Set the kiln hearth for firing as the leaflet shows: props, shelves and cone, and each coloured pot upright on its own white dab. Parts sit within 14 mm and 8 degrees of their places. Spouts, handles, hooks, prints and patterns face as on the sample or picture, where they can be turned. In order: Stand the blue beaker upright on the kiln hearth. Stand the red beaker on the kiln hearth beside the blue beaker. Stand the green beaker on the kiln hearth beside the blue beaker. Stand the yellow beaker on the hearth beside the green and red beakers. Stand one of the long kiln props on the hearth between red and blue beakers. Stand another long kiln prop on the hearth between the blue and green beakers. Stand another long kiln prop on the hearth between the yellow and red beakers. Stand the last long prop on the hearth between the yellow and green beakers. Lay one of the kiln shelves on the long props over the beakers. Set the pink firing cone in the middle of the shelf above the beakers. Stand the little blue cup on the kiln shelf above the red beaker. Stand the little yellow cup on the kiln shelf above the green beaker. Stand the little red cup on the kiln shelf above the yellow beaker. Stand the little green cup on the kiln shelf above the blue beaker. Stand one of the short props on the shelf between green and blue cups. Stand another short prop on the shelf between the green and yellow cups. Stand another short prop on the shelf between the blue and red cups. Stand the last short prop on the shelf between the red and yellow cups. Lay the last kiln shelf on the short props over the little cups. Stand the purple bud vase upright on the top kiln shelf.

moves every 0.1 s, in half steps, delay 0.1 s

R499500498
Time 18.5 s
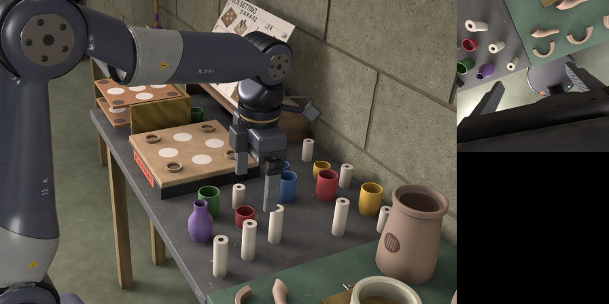C529 R516622443500600500537500407110e450540397

B501503501
B504509503
R500498500 B508518506
B512528509
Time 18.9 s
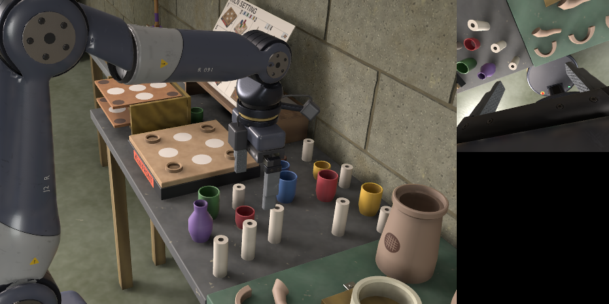C529 R516622446500600500537500407110e450540399

B516537512
B519544514
B522550517
B524555518
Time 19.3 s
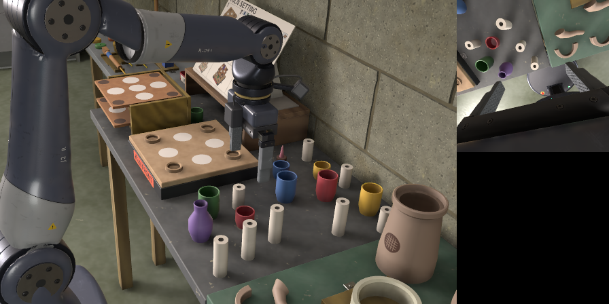C529 R514622469500600500541500409110e450540416

B525559519
B526561520
B526562521
B526562521
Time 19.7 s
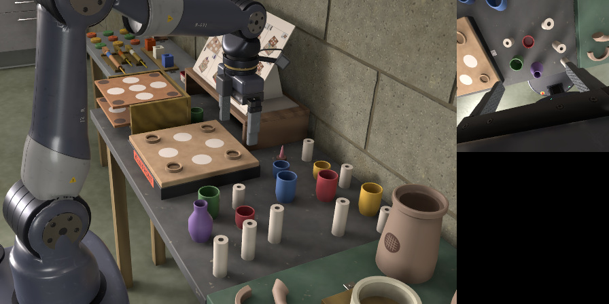C529 R509622503500600500546500411110e448540446

B525560520
B524557518
B522551516
B520546515
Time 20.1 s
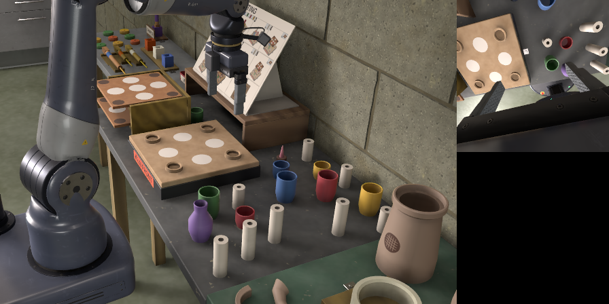C529 R501622536500600500551500414110e444540476

B517538513
B513530510
B509521507
B505512504
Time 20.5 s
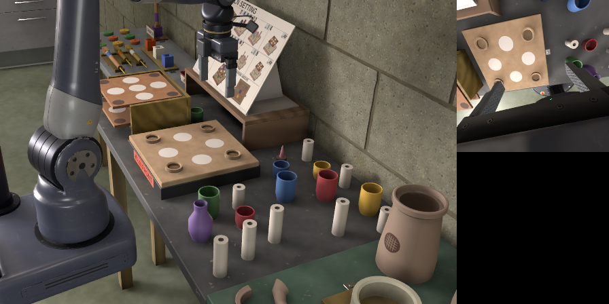C529 R496622556500600500555500416110e441540496

hold
hold
hold
hold
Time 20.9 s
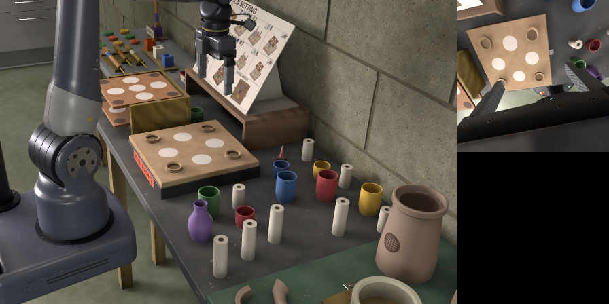C529 R496622558500600500555500416110e440540499

R506484495500500500464
R518474488
R541492474
R562520462
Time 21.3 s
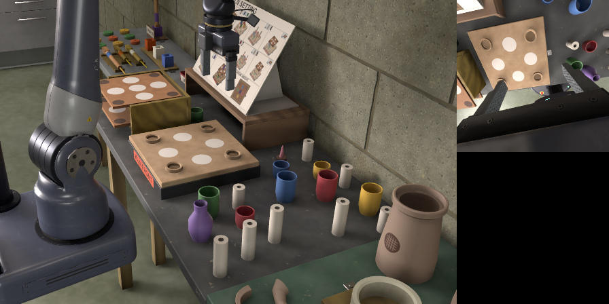C529 R498619556500600500555500416094e440540499

R574542455
R577556452
R576564453
R574568455
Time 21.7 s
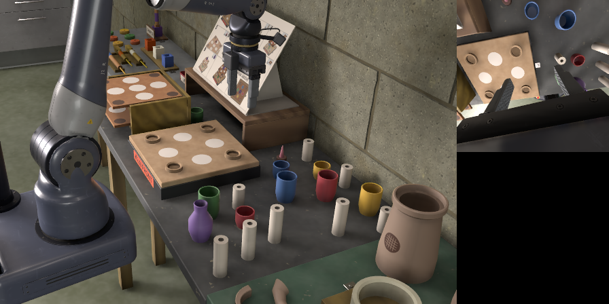C529 R514629547500600500555500416074e448542500

R571568457500500500500
R568570457
R568574457
R564574461
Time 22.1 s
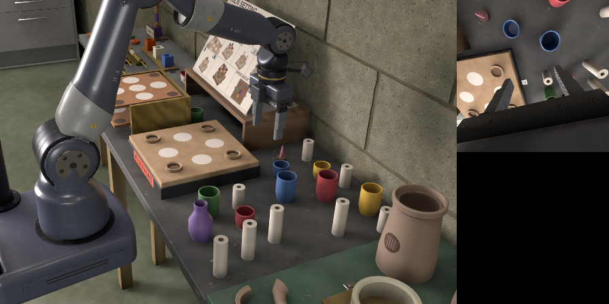C529 R530644538499600500555501416074e462547503

R553572467
R539564475
R523548487
R508532494
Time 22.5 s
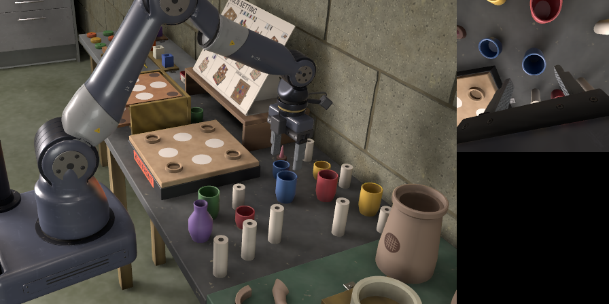C529 R541659531499600500555501416074e475555504

R500514497
R499504498
hold
hold
hold
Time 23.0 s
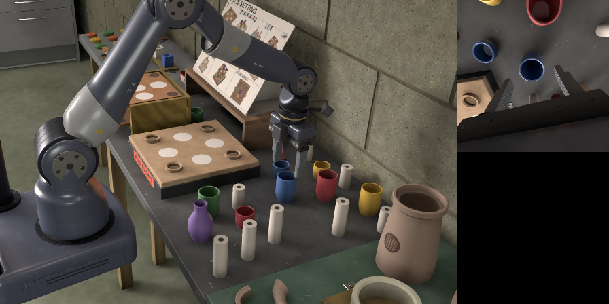C529 R541663531499600500555500416074e477557504

hold
R499498498
hold
R499498498
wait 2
R500514500
R501534502
R500552503
R501558502500500500469
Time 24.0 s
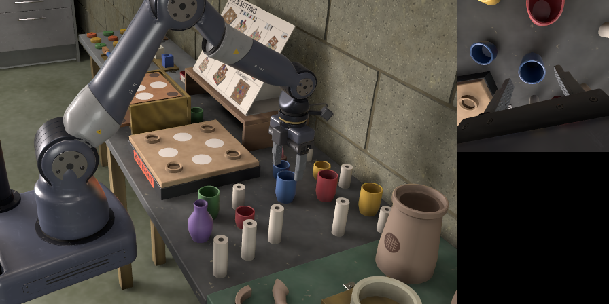C529 R541667531499600500555500416074e480559506

R500548500
R499528498
R497512497
hold
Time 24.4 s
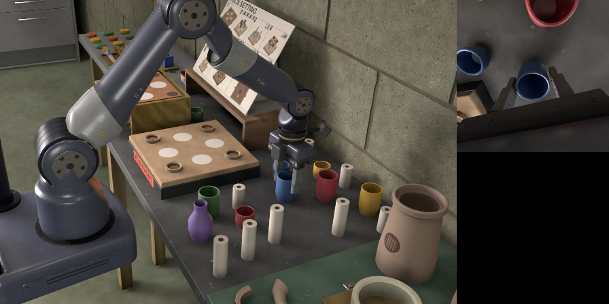C529 R541676531499600500555500416051e483562507

hold
R499482498
R497458500
R497434503
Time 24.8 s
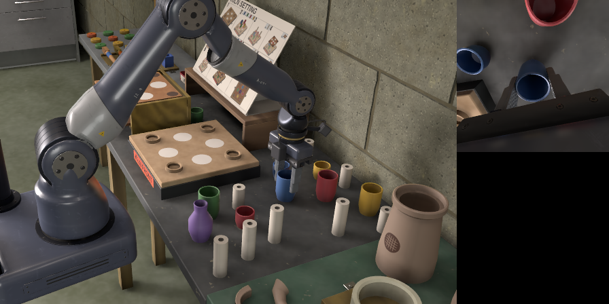C529 R541674531499600500555500416048e483562507

R492422506
R471430521
R448446540
R429460556
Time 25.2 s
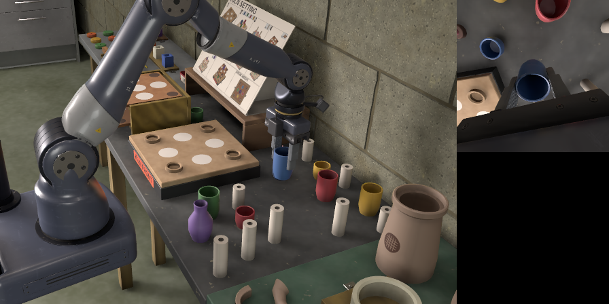C529 R537659535500600500555500416048e475555505

R419472562
R415480564
R418484564
R417486566
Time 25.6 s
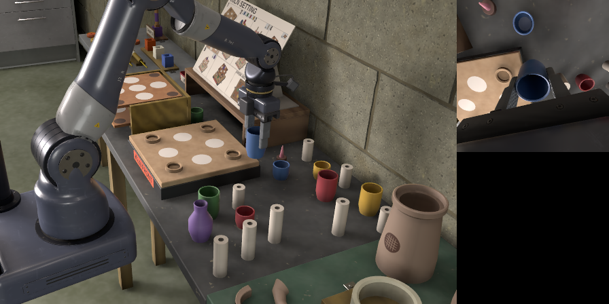C529 R518653551500600500555500416048e461549509

R418490564
R418494564500500500500
R418494564
R417498566
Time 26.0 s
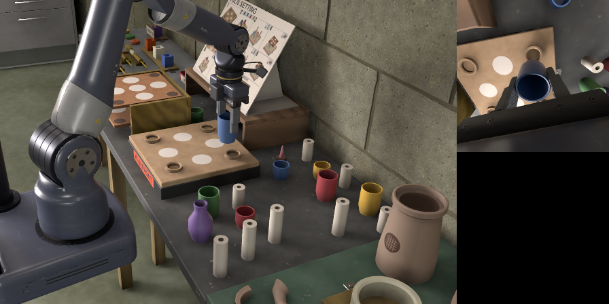C529 R502652563500600499555499416048e455547512

R418500564
R417504566
R417508563
R429516556
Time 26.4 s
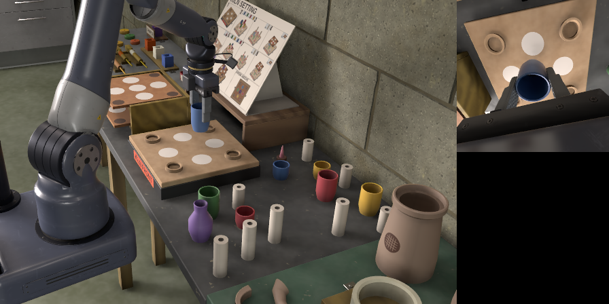C529 R484653578500600499555499416048e448547518

R445522543
R466524525
R486522509
R498512501
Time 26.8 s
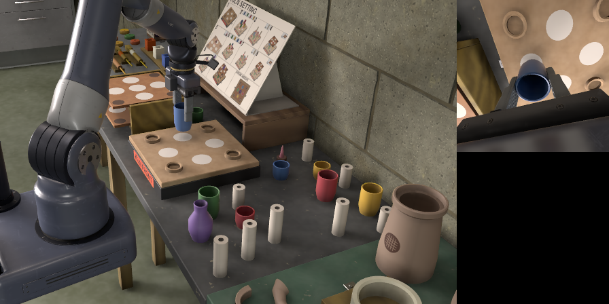C529 R473658586500600499555499416048e445549524

hold
R500498497
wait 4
R502498496
hold
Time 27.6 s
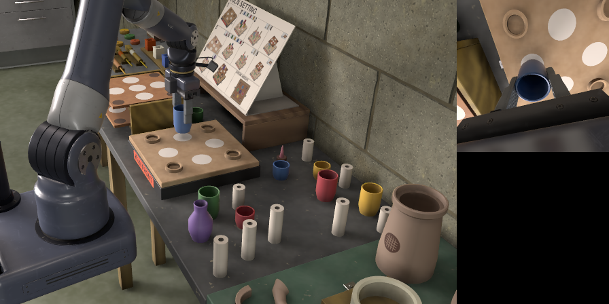C529 R473659586500600499555500416048e445550525

hold
hold
R500510500
R500520500
R499522498
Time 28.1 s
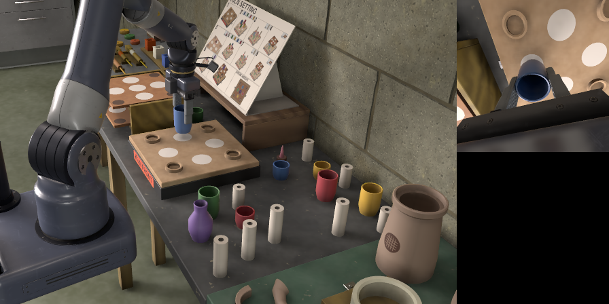C529 R474660586500600499555500416048e445550526

R499518498
R500514497
R500510497500500500518
hold
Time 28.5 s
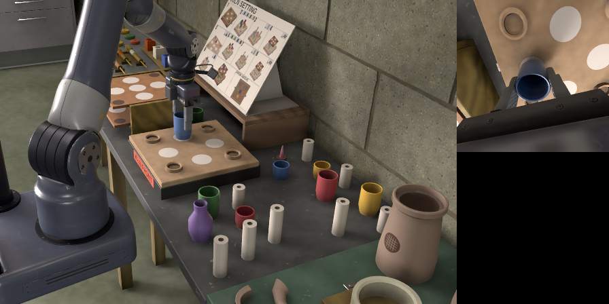C529 R474664586500600500555500416048e446552528

hold
hold
hold
hold
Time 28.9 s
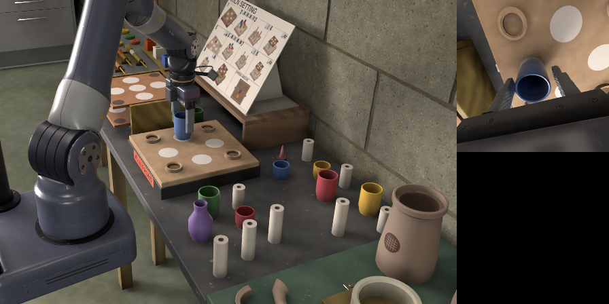C529 R473665586500600499555500416066e446552528

R502480499
R502456499
R506430495
R514416489500500500507
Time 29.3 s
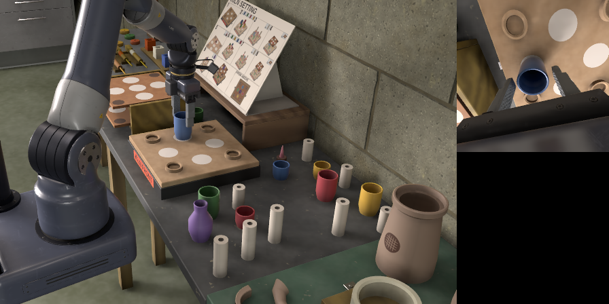C529 R474656586500600499555500416066e445549524

R538418477
R560434463
R577456455
R586472450
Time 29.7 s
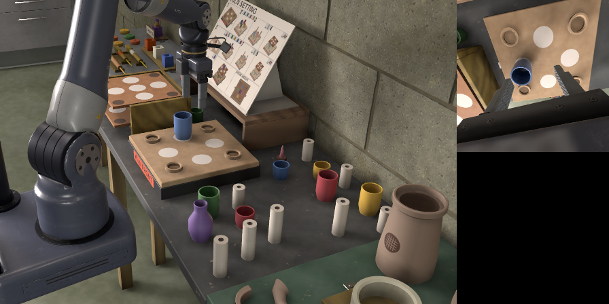C529 R486642579500600500555500416073e446546516

R590488449
R592496448
R592502448
R591506446
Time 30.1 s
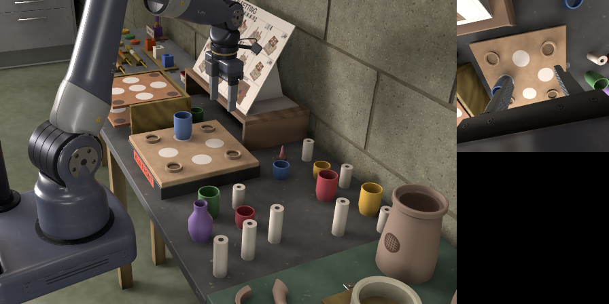C529 R503640570499600499555500416073e451546514

R591512446
R589516448
R589518448
R589520448
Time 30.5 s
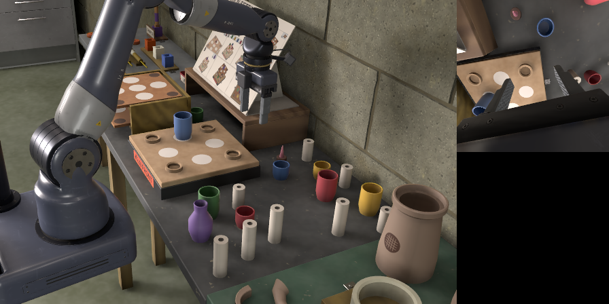C529 R523643559499600499555500416073e461550512

R587522449
R587526449502500499500
R586528450
R586530450
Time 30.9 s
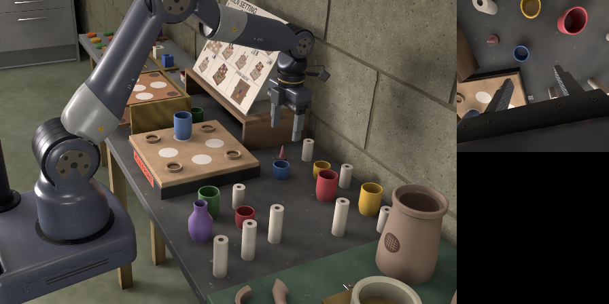C529 R543649548499600500555501416073e473556511

R584534452
R581536454
R571540460
R554540468
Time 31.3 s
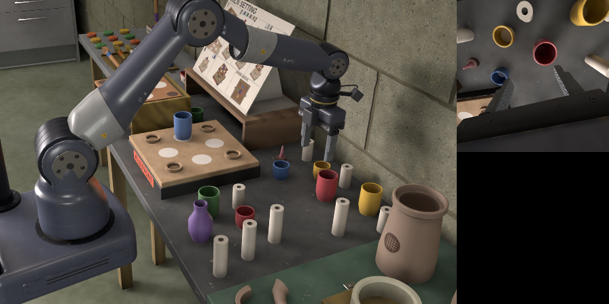C529 R561657538499600500555501416073e487566508

R532534479
R511524491
R502514496
hold
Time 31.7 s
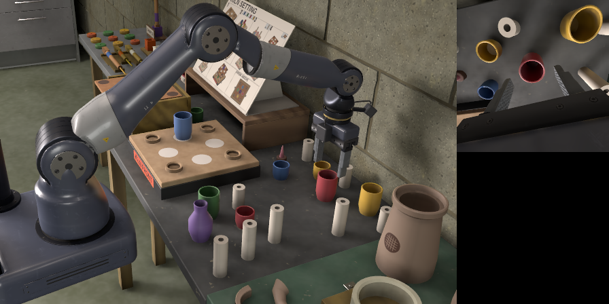C529 R567664534499600500555500416073e494573507

hold
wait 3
R497498503
hold
hold
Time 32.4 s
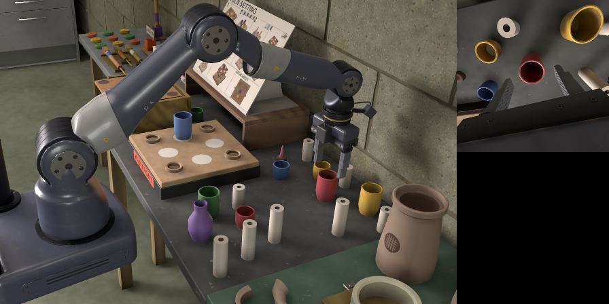C529 R567664534500600500555500416073e494573508

hold
R499512498
R500530500
R500548500
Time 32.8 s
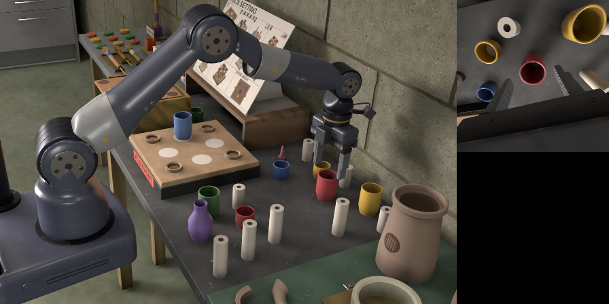C529 R567666534500600500555500416073e494574508

R499554498500500500470
R499542498
R499526498
R499510498
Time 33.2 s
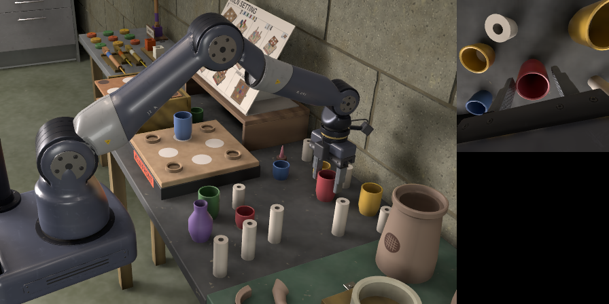C529 R567676534500600500555500416060e497578509

hold
hold
hold
R497500500500500500495
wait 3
R500480500
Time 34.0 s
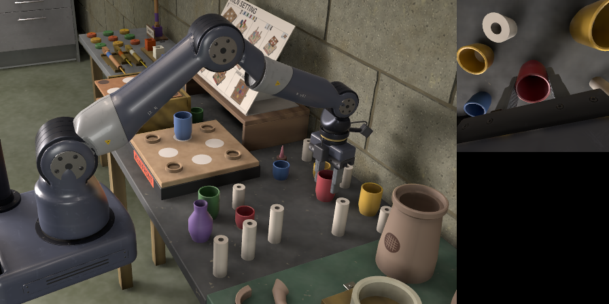C529 R567677535500600500555500416047e497579509

R500458500
R497434500
R491422502
R471428516
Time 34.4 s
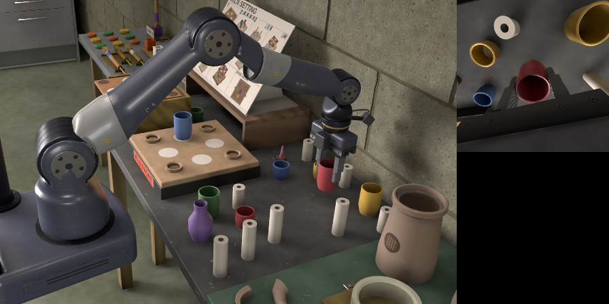C529 R567667535500600500555500416047e495575508

R447444533
R426460545
R418472549
R414478553
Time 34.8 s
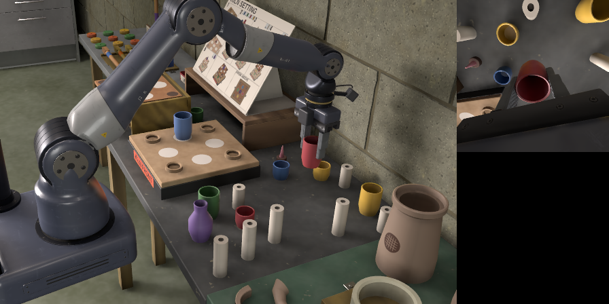C529 R555656542500600500555500416047e486566510

R412482554
R411486552
R411490552
R411492552
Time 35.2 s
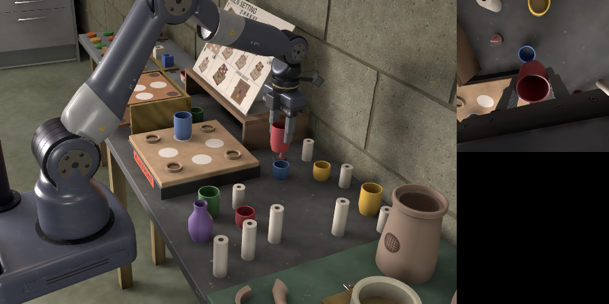C529 R536653554500600500555500416047e474557513

R411494552
R412496554
R412498554
R413504551
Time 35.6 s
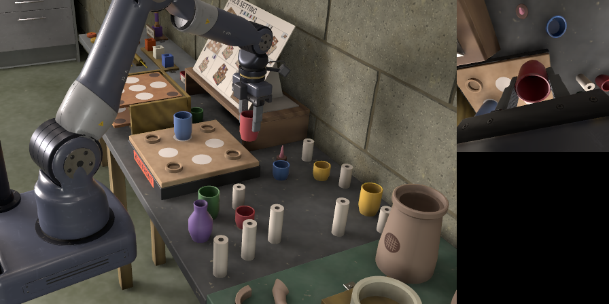C529 R514652568500600500555500416047e461552517

R417508550
R426516545
R441522535
R464524519
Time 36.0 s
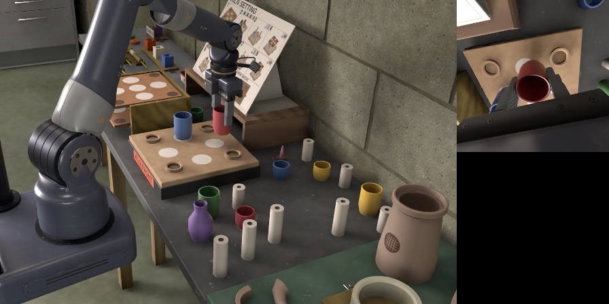C529 R499655577500600500555500416047e456551521

R485522507
R497512500
hold
R500498497
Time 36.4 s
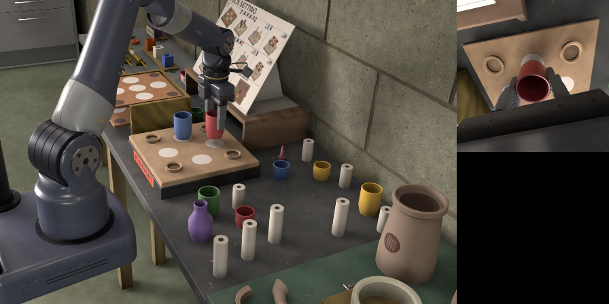C529 R496659579499600500555500416047e455552523

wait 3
R500498497
hold
R500498497
hold
hold
R500508497
R499518498
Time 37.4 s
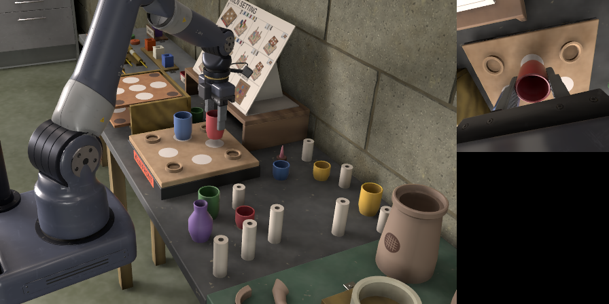C529 R496659579500600500555500416047e455552523

R500522500
R500522500
R500516497
R500508497500500500518
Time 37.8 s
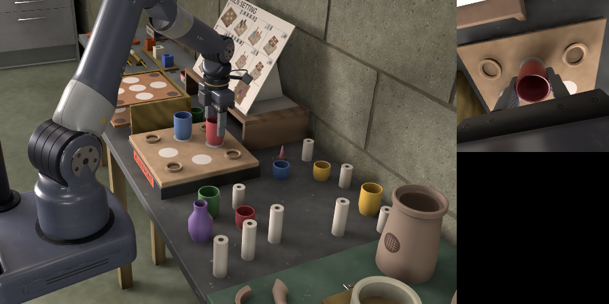C529 R496664579499600500555500416047e457554525

R500504497
R499502498
hold
hold
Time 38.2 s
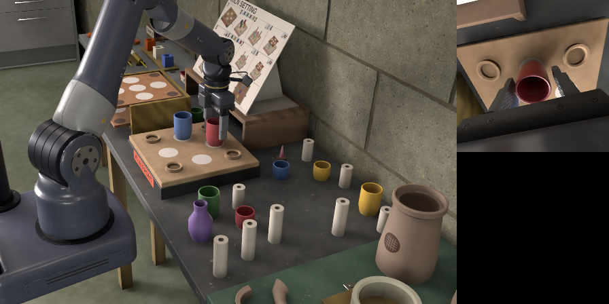C529 R496665579499600500555500416065e457554526

hold
R500480497
R500456497
R499430493
R499412486500500500509
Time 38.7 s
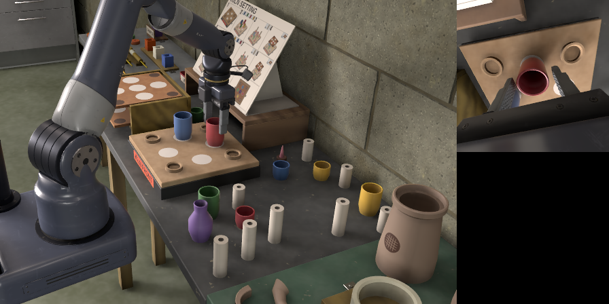C529 R496657578499600500555500416065e455551522

R499414464
R500428440
R500452418
R498476403
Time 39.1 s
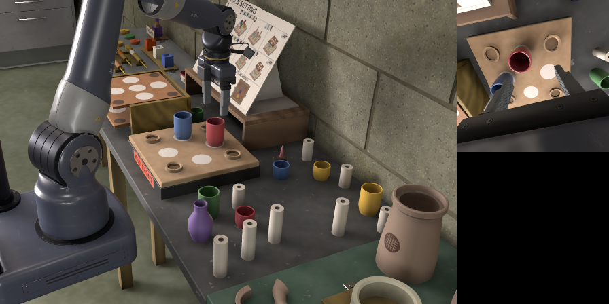C529 R496642567500600500555500416074e448544510

R499496398
R499510398
R499520398
R498526400
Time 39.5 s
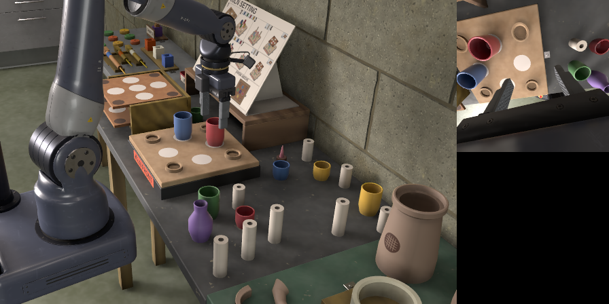C529 R496642547499600500555500416074e443541500

R498534400
R498538403
R499542408
R499548410
